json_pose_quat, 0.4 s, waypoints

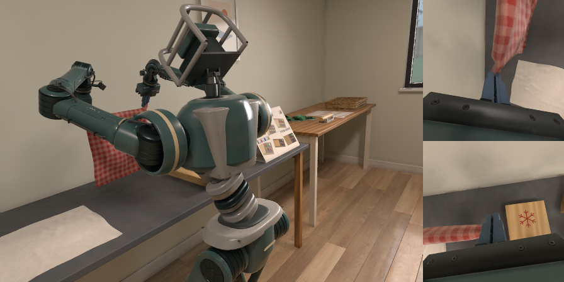R 635 -140 1195, 54 0 -84, 8 -100 5, 2. L 619 181 1189, 47 0 -88, -87 17 -46, 2. Base. Camera -569 630 1336, 68 -69 -25, -73 -68 -8
{"right": {"position": [0.635, -0.140, 1.195], "rotation": [0.011, 0.959, 0.044, 0.279], "gripper": 0.002}, "left": {"position": [0.619, 0.181, 1.189], "rotation": [0.182, -0.627, 0.741, -0.156], "gripper": 0.002}, "base": [0.000, 0.000, 0.000]}

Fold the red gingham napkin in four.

{"right": {"position": [0.618, -0.139, 1.140], "rotation": [0.012, 0.960, 0.047, 0.277], "gripper": 0.005}, "left": {"position": [0.604, 0.184, 1.133], "rotation": [0.184, -0.624, 0.744, -0.154], "gripper": 0.000}}
